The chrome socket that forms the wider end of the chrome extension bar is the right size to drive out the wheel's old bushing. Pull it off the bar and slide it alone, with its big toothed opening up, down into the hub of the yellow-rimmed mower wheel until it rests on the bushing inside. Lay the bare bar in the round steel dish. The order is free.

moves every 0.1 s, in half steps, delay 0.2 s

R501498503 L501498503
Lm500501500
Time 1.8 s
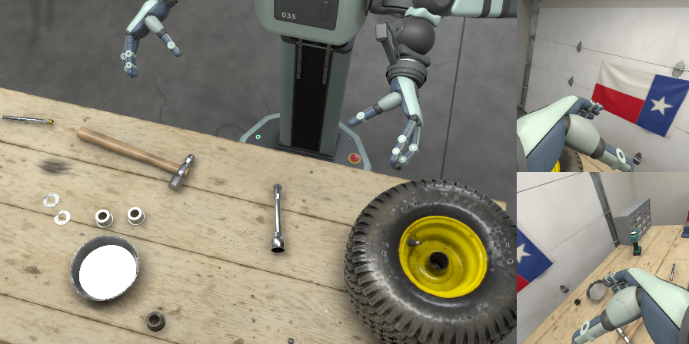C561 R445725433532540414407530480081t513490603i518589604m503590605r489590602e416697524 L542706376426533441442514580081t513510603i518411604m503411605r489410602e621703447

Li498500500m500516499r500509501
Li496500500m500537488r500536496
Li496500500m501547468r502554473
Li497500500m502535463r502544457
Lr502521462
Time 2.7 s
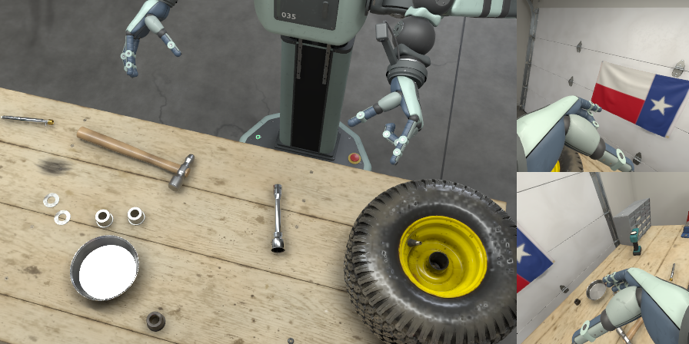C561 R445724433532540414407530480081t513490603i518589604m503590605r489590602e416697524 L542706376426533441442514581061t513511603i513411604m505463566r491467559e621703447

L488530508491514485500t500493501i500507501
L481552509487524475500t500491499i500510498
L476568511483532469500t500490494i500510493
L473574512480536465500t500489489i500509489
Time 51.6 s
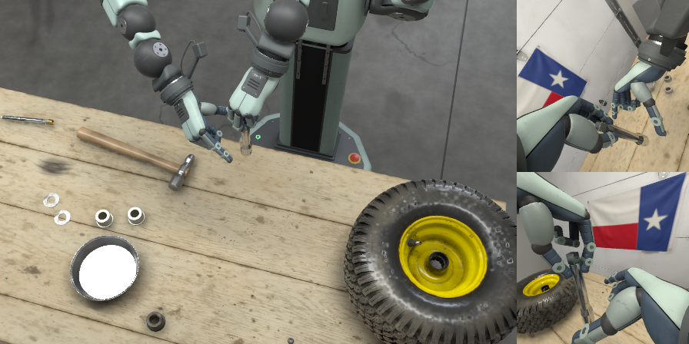C561 R481740400580559492491498400061t512489603i513589604m505537563r492533558e415708493 L489726399497600497558504582009t513474605i520452605m505454605r492464547e567681451

R511500500498500499500t501502501i500493502
R518504499t500505502i500490499
R522504499499500497500i500491498
R524504499t500505501i500494495
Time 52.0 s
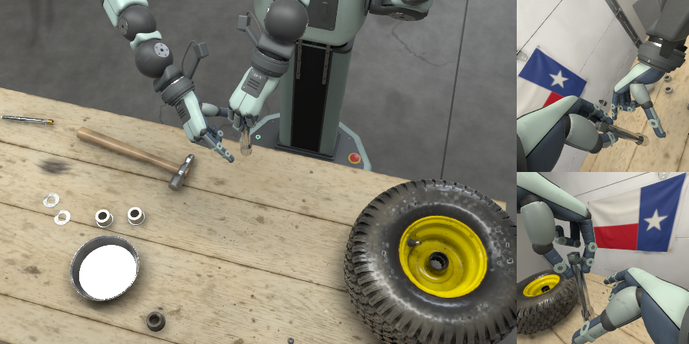C561 R482740400580559491491498400059t513490603i513585605m505537562r491534555e415708493 L489726399497600497558504581009t513474605i520452605m505454605r492464547e567681451

R524504499499502497500t500505499i500496494
R522502499t500505498i500496494
R522500499499500497500t500504496i500496494
R522500499t500505494i500496494
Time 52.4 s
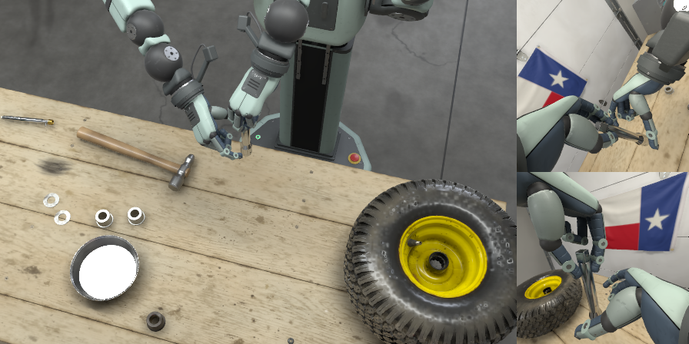C561 R487741399581557490490497401046t513497604i513575599m505537562r491534555e416708491 L489726399497600497558504582009t513474605i520452605m505454605r492464547e567681451

R522500501t500504494i500496495
R519498502t500505494i500495497
Rt500504494i500495499
Rt500504495i501495500
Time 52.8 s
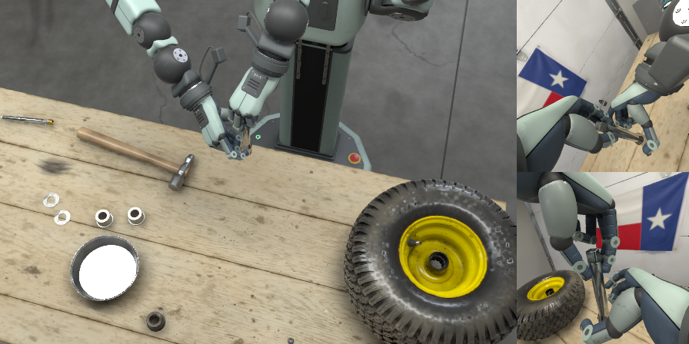C561 R491741398582557490490497401037t513503598i513570592m505537562r491534555e417708488 L489726399497600497558504582009t513474605i520452605m505454605r492464547e567681451

Rt500504495i501495500
Rt500504497i501495500
Rt500505498i500495500
Rt500504499i500495500
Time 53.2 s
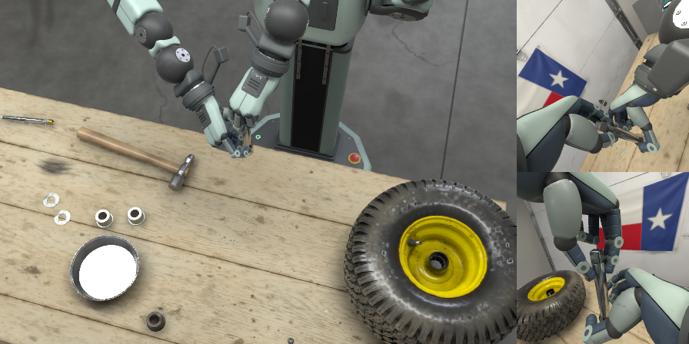C561 R491741398582557490490497401029t513509591i514563591m505537562r491534555e418707488 L489726399497600497558504582009t512474605i520452605m505454605r492464547e567681451

Rt500505500i500495500
Rt501504500i501495500
Rt501504500i501495500
Rt501504500i501495500
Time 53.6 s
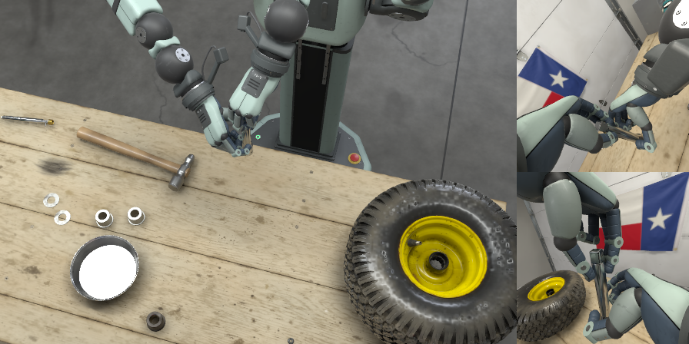C561 R491741398582557490490497401020t513514590i514558592m505537562r491534555e418707488 L489726399497600497558504582009t512474605i520452605m505454605r492464547e567681451

Rt500505500i500495500
Rt500505500i500495500
Rt500505500i500495500
Rt501504500i501495500
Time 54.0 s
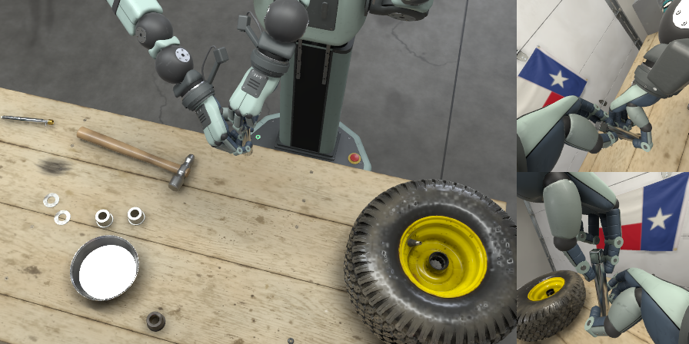C561 R491741398582557490490497401012t514520590i515552592m505537562r491534555e418707488 L489726399497600497558504582009t512474605i520452605m505454605r492464547e567681451

Rt501504500i501495500 Lt501490497
Rt500501500i500495500
Rt500503499i500497498
Rt501511495i502491493m500500498r500500498
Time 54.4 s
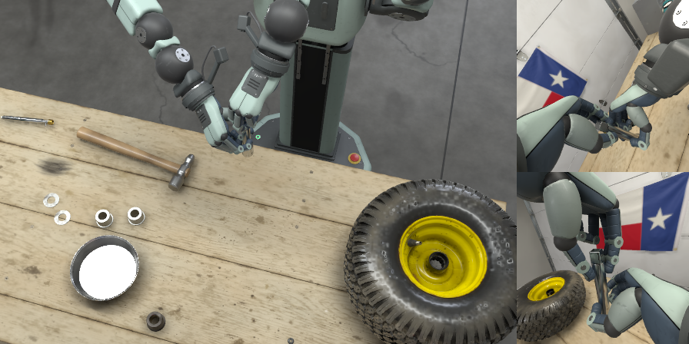C561 R491741398582557490490497401005t514524591i516547592m505537562r491534555e418707488 L489726399497600497558504582009t513474605i520452605m505454605r492464547e567681451

Rt502518490i504485488m500500497
Rt502519489i504484488r500500497
R504498502t501519490i503485490m500500498
Rt501520489i503486491m500500498r500500498
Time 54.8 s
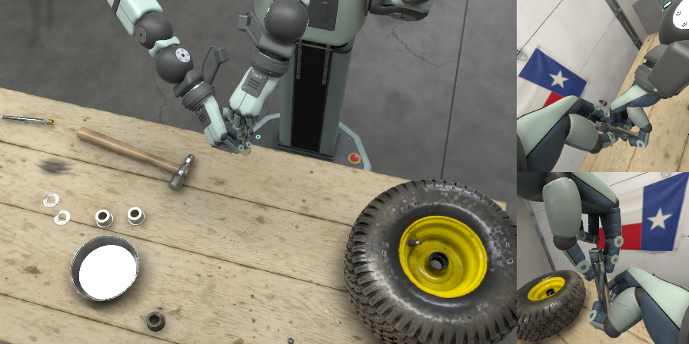C561 R491741398582557490490497401000t516527590i516541589m505538558r491534553e418707488 L489726399497600497558504581009t513474605i520452605m505454605r492464547e567681451

Rt501520488m500500498r500500498
Rt501520488i503486489m501500499r500500498
Rt501517491i503489491m501500499r500500498
Rt500515492i502492493r500501498
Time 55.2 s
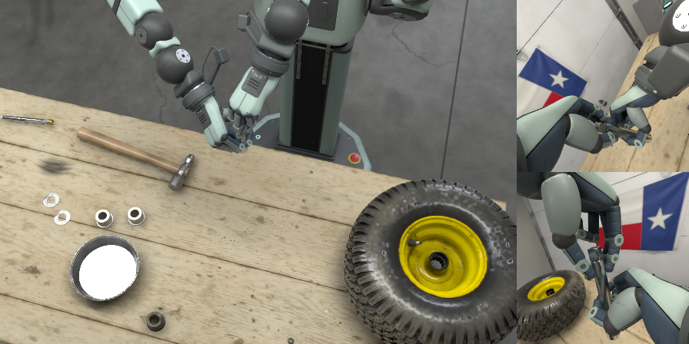C561 R492741398582557490490497401000t517530590i517538589m505539554r491534551e418707488 L489725399497600497558504581009t513474604i520452605m505455605r492464547e567681451

Rt500514493i502493494m500499499r500501498
R503496503m500498500
Rt500513493i502493494r500501499
hold
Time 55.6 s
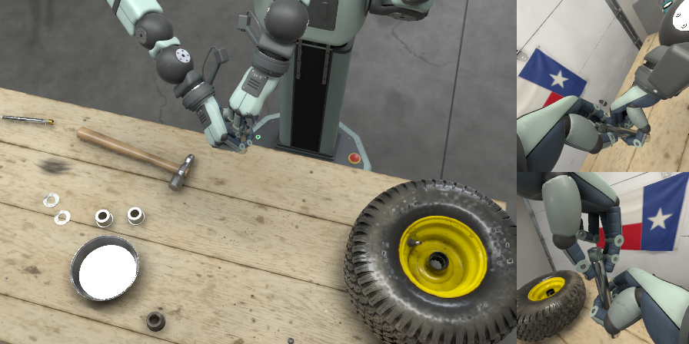C561 R492741398582556490490497401000t516531590i517539590m506539553r491535549e418707488 L489726399497600497558504581009t512474604i520452605m505455605r492464547e567681451

Rt500513492i502492493
hold
Rt500514492i502491493 Lt501495499i500502499m500502499
Rr500501499 Lt501500500i500501500m500501500
Lt500501500i500499500m500499500
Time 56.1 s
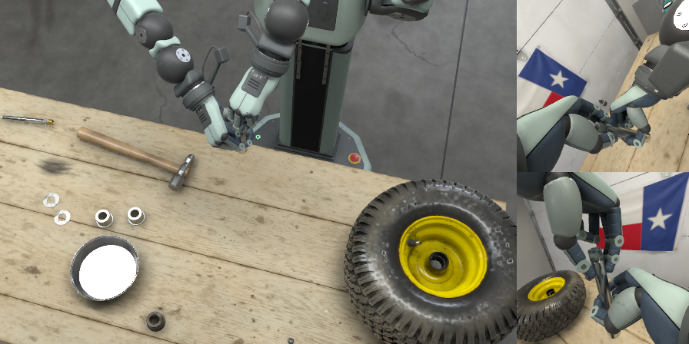C561 R492741398582556490490497401000t516532591i517539590m506538553r491535548e418707488 L489726399497600497558504581009t512475605i520452605m505454605r492464547e567681451

Rt501513492i502492493
R504496502 Lt500500499i500499500m500498500
Rt500509495i501495496 Lt500501500i500498500
Rt500510494i501494495 Lt500505500i500495500m500495500
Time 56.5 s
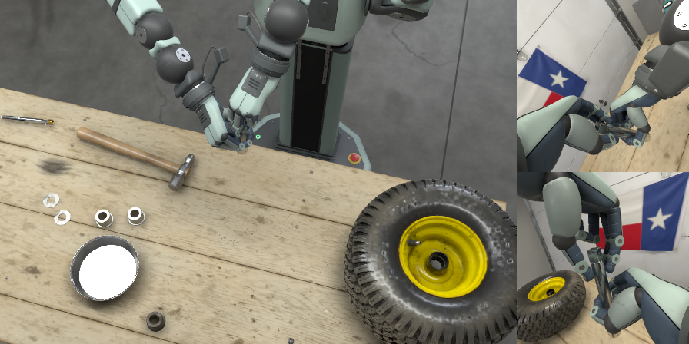C561 R492741398582556490490497401000t516532591i517540590m506538553r491536547e418707488 L489726399497600497558504582012t512476605i520451605m506453606r492464547e567681451

Rt500512493i502492494 Lt500508500i500491500m500489500r500501504
Rt500510495i501494496 Lt500509500i500489500m500486500r500502505
Lt500508500i500490500m500487500r500502506
Lt500504500i500493500r500501505
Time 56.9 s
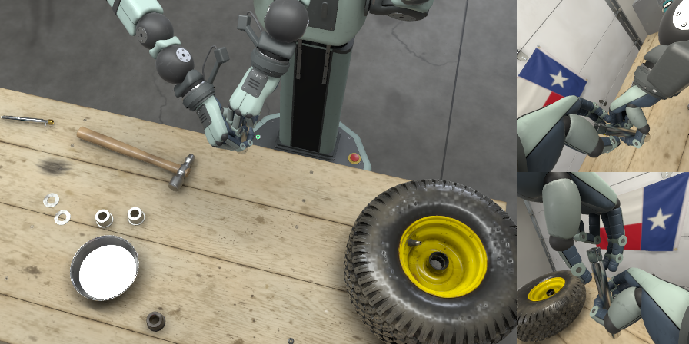C561 R492741398582556490490497401000t516532591i517540590m506538552r491536547e418707488 L489726399497600497558504582024t512482605i520444605m506446606r492465549e567681451

Rt500509495i501495496 Lt501501500
Lt501499500
hold
Lt500499500
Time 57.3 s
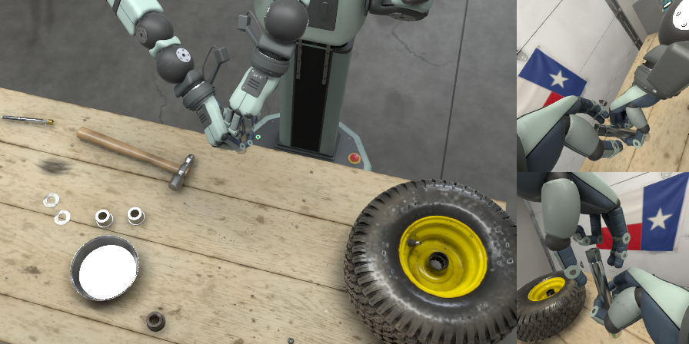C561 R492741398582556490490497401000t516532591i517540591m506538553r491536547e418707488 L489726399497600497558504582039t513487604i520436605m506435606r492466555e567681451

Rt500510494i501494495
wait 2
R492526499498500506500 L506476502r500500501
R479554493496500514500 L513456506
R456568486497502523500 L531454513
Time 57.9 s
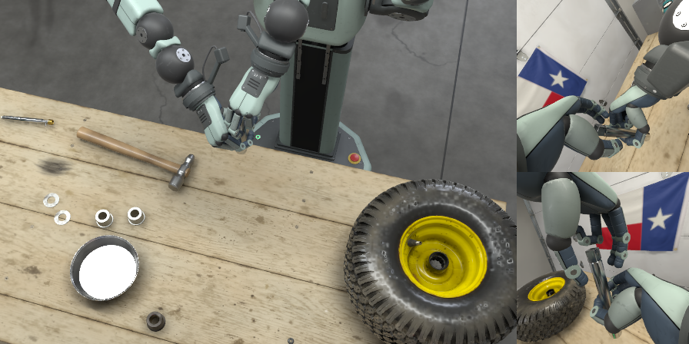C561 R492741398582557490490497401000t516532591i517540590m506538553r491536547e418707488 L489725399497600498558504581038t513486604i520435605m506435606r492466555e567681451

R435572474494504530500 L551462522
R420568468493504536500e499516487 L567474526
R413560465493502541500t501512493i502492494 L572488529
R407556463493502543500t501514492i502490493 L572496529
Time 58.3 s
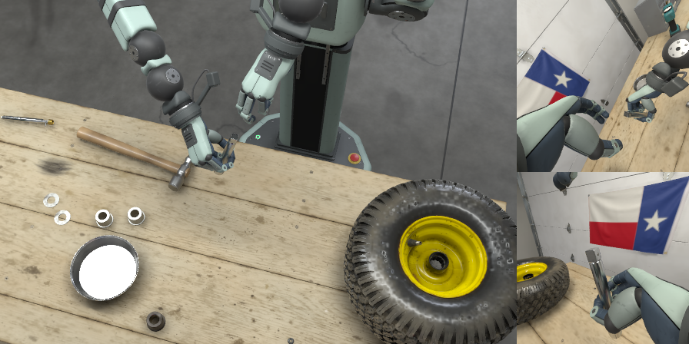C561 R479757393570570486489491401000t516532591i517540590m506538553r491536547e417710486 L497716402497600497558504581038t513486604i520435605m506435606r492466556e572678456

R404554461491504542500t501515490i502489491 L572502529
R405552462492504540500t502517489i503488490 L571506528e568510503
R404552461493504543500t502517488 L569506527e565516495
R405550462493504543500t502518488i503487489 L560506523e555520493
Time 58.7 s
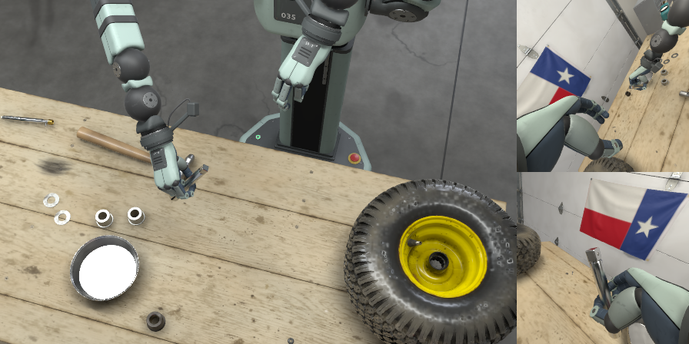C561 R455772383542589480491482402000t516532591i517540591m506538552r491536547e418712482 L514716409496600497558504582038t513486604i520435605m506435606r492466556e591678459

R405552462492504540500 L552506520e545518497
R404554461492504540500 L542504518
R405554462492504540500 L530502515
R411556460492504540500 L518500510
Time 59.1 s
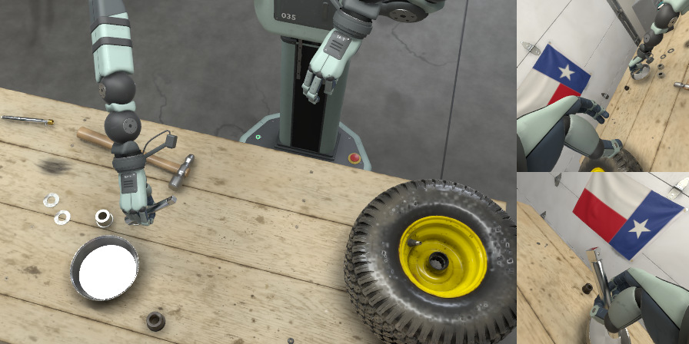C561 R433784374513596474495475403000t516533591i517540591m506538552r491536547e421717475 L525718413496600497558504582038t513486604i520435605m506435606r492466556e603682459

R420558459492504538500
R431560457492504534500
R449556461493502525500
R470548468497502518500
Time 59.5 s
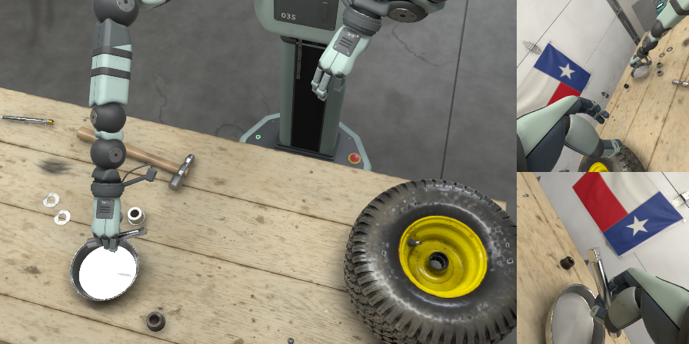C561 R414797365485594469500469405000t516533591i517540591m506538552r491536547e426728466 L527718413497600497558504582038t513486604i520435605m506435606r492466556e605682460

R489538476497502512500
R498520488t501515489i503488490
Rt501511492i502491493
Rt500508495i501495496
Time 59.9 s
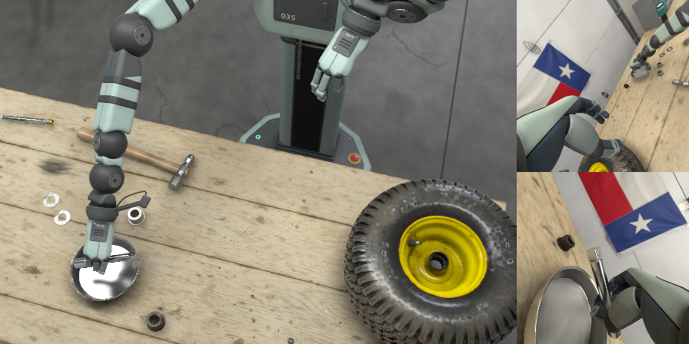C561 R409806359476592468502468405000t516533591i517540591m506538552r491536547e431737460 L527718413497600497558504582038t513486604i520435605m506435606r492466556e605682460

Ri501494496
Rt500509494
Ri501494495
hold
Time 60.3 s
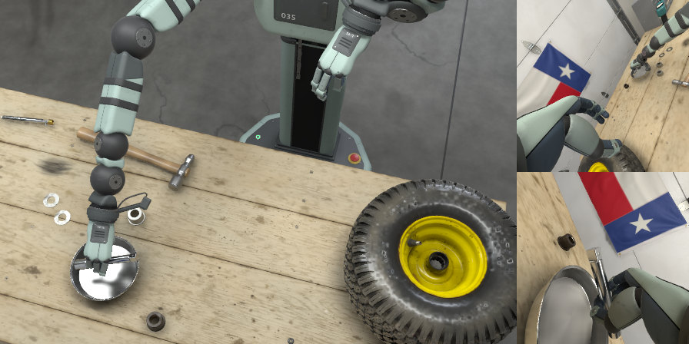C561 R409806359476592468502467406000t516532591i517540591m506538552r491536547e431739460 L527718413497600497558504582038t513486604i520435605m506435606r492466556e605682460

hold
hold
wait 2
L500498504
hold
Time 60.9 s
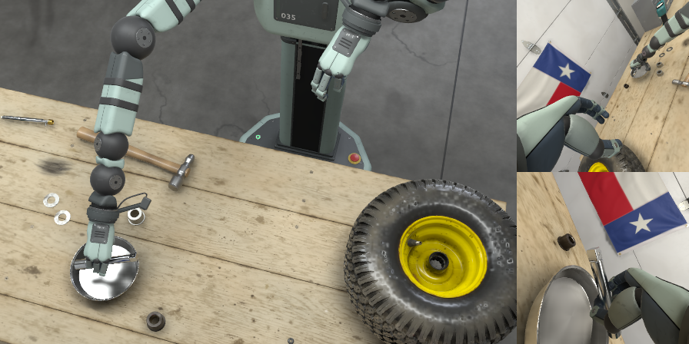C561 R409806359476592468502467406000t516532591i517540590m506538552r491536547e431739460 L527718413497600497558504582038t513486604i520435605m506435606r492466556e604682460

hold
L501500503
hold
R500496504500498500500
R500500504
R499504506501498498500
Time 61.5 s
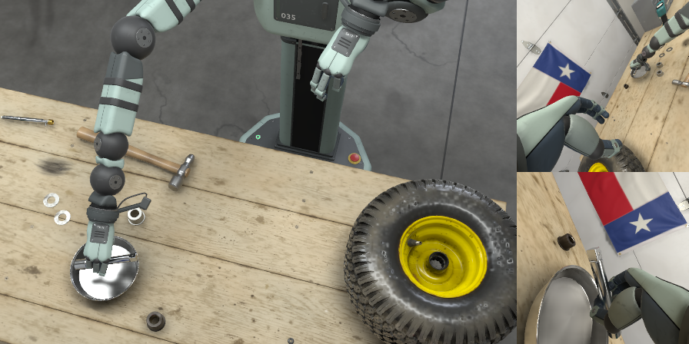C561 R409806359476592468502467406000t516532591i517540590m506538552r491536547e431739460 L527718414497600497558504582038t513486604i520435605m506435606r492466556e604682460

R502506505501496498500
R500506504501496498500
R500506504501496498500
R500504504501496498500
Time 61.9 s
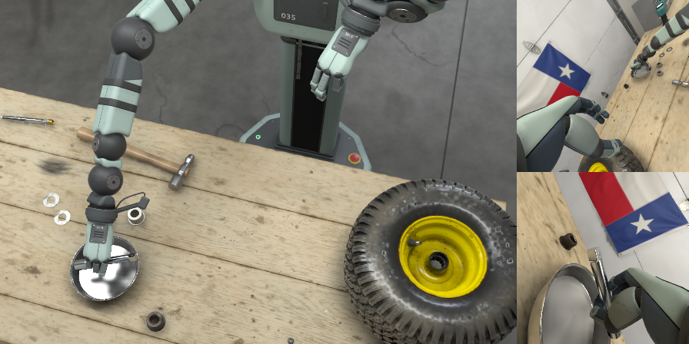C561 R408808359478592468504468405000t516532591i517540590m506538552r491536547e431740460 L527718414497600497558504582038t513486604i520435605m506435606r492466556e604682460

R501504507501496498500
R502506505
R500506504
R503506503
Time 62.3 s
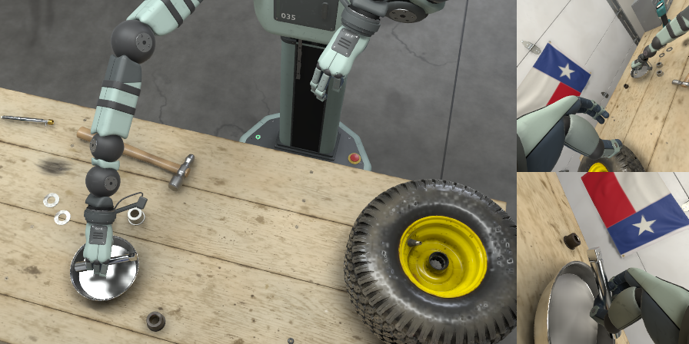C561 R408809359480592468506468405000t516532591i517540590m506538552r491536547e431742460 L527718413497600497558504582038t513486604i520435605m506435606r492466556e604682460

R503506503
R503506503
R503506503
R503506503
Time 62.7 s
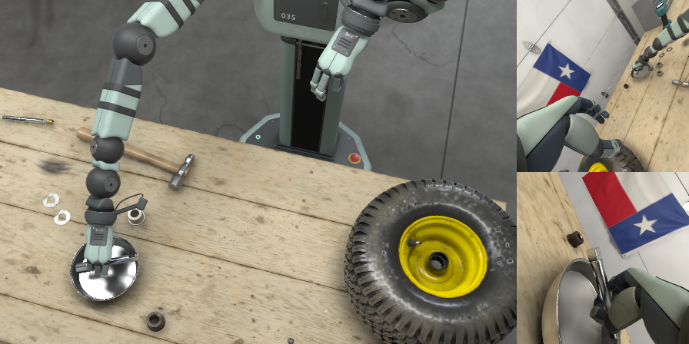C561 R408812359480593468506468405000t516532591i517540590m506538552r491536547e431744460 L527718413497600497558504582038t513486604i520435605m506435606r492466556e604682460

R503506503
R503506503
R502506505
R500506504
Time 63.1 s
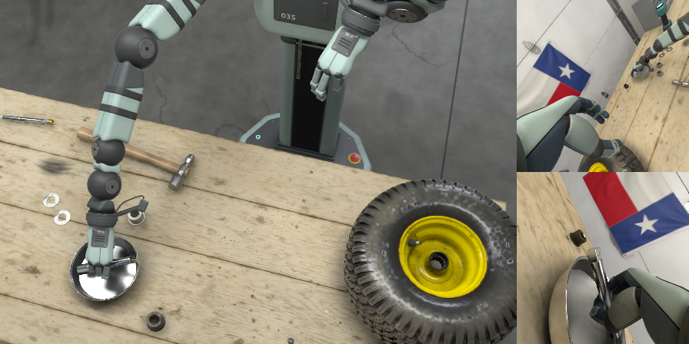C561 R408814359480593468506468405000t516532591i517540590m506538552r491536547e431746460 L527718414497600497558504582038t513486604i520435605m506435606r492466556e604682460

R500506504
R503506503
R503506503t501512493i502492494
R503508503t500511494i501493495m500500501
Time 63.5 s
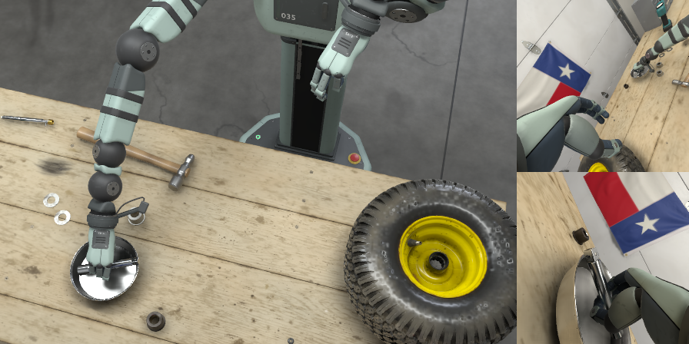C561 R408816359480592468506468405000t516532591i517540590m506538552r491536547e432748459 L527718414497600497558504582038t513486604i520435605m506435606r492466556e604682460

R501498503500500500500
R503498503t501512493i502491494
hold
R502498505
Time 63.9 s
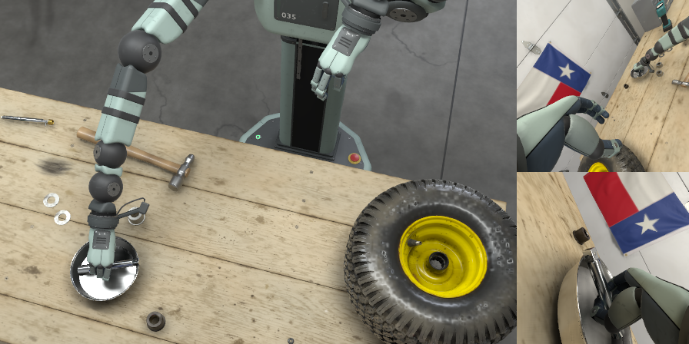C561 R408816359480592467506468405000t516532591i517540590m506539552r491536547e432749459 L527718414497600497558504582038t513486604i520435605m506435606r492466556e604682459

Ri502492494
hold
hold
Rt500508495i501496496m500499502r500499501
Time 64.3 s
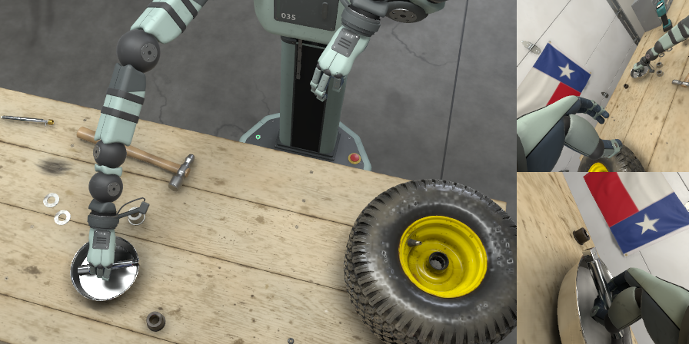C561 R408816359480592467506468405000t516532591i516540591m506539552r491536547e432748459 L527718414497600497558504582038t513486604i520435605m506435606r492466556e604682459

Rt499499499i499507500m500499503r500499504
Rt499489500i498517501m500497507r500497506
Rt498487501i497518502m500499506r500498506
Rt498487500i498513501m500499506r500499505
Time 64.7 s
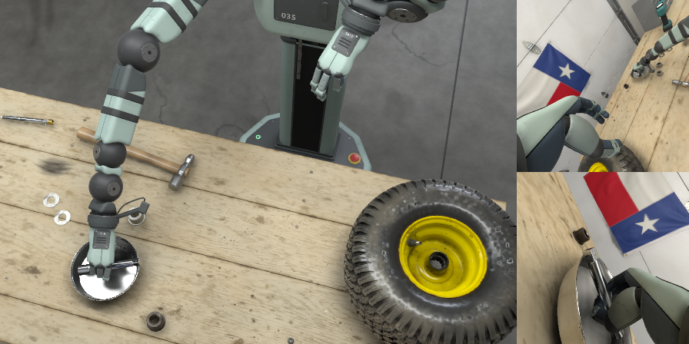C561 R408816359480592467506468405000t516532591i517541590m506538553r491536548e432748459 L527718414497600497558504582038t513486604i520435605m506435606r492466556e604682459

Rt499492499m500500505
Rt500498499m500500505
Rt500501499m499500506
R503492503t500502500m499501507
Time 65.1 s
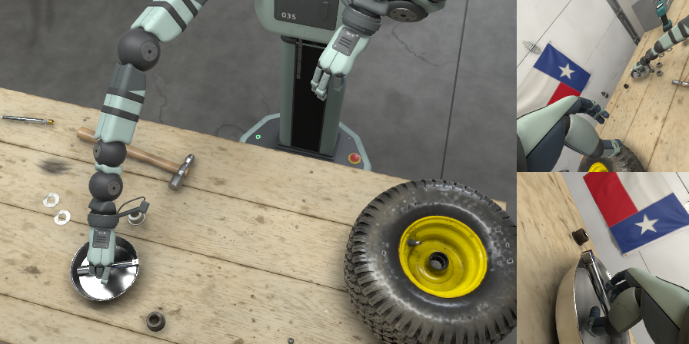C561 R408815359480592467506468406018t514517591i514559592m506537558r491534555e432748459 L527718414497600497558504582038t513486604i520435605m506435606r492466556e604682459

R502476505m499501507
R503452512m500501506
R509432524500500500500m501500500
R517420536
